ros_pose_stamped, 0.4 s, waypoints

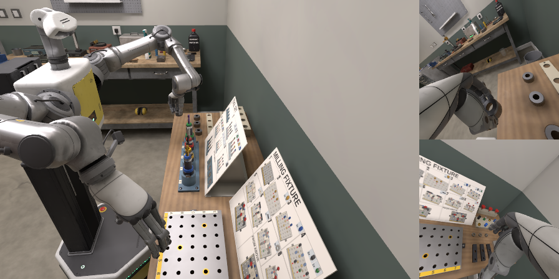R 413 -618 294, 0 0 -100, 81 -59 0, 104, tips 9 -10 133, 25 112 135, 7 113 135, -11 113 131. L 469 266 131, 0 0 -100, 39 -92 0, 34, tips 15 -26 134, 25 -76 136, 6 -76 135, -11 -70 131. Base. Camera 524 -953 735, 8 83 -55, 100 -10 0
right_pose: {position: {x: 0.4128, y: -0.6179, z: 0.2938}, orientation: {x: -0.892, y: -0.453, z: 0.001, w: 0.001}}
right_gripper: {position: 0.1037}
right_thumb: {thumb_x: 0.0088, thumb_y: -0.0100, thumb_z: 0.1331}
right_index: {index_x: 0.0249, index_y: 0.1123, index_z: 0.1349}
right_middle: {middle_x: 0.0065, middle_y: 0.1127, middle_z: 0.1353}
right_ring: {ring_x: -0.0114, ring_y: 0.1131, ring_z: 0.1313}
left_pose: {position: {x: 0.4693, y: 0.2664, z: 0.1313}, orientation: {x: -0.980, y: -0.201, z: -0.003, w: 0.001}}
left_gripper: {position: 0.0338}
left_thumb: {thumb_x: 0.0146, thumb_y: -0.0261, thumb_z: 0.1338}
left_index: {index_x: 0.0247, index_y: -0.0763, index_z: 0.1355}
left_middle: {middle_x: 0.0063, middle_y: -0.0759, middle_z: 0.1352}
left_ring: {ring_x: -0.0115, ring_y: -0.0702, ring_z: 0.1314}
base: {forward: 0.0000, left: 0.0000, turn_left: 0.000}

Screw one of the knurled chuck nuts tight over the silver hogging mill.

right_pose: {position: {x: 0.4128, y: -0.6181, z: 0.2938}, orientation: {x: -0.892, y: -0.453, z: 0.000, w: 0.001}}
left_pose: {position: {x: 0.4680, y: 0.1690, z: 0.2022}, orientation: {x: -0.909, y: -0.417, z: -0.003, w: 0.000}}
left_gripper: {position: 0.0191}
left_thumb: {thumb_x: 0.0156, thumb_y: -0.0471, thumb_z: 0.1278}
left_index: {index_x: 0.0232, index_y: -0.0623, index_z: 0.1322}
left_middle: {middle_x: 0.0062, middle_y: -0.0691, middle_z: 0.1331}
left_ring: {ring_x: -0.0115, ring_y: -0.0701, ring_z: 0.1314}
base: {forward: 0.0001, left: 0.0001, turn_left: 0.000}
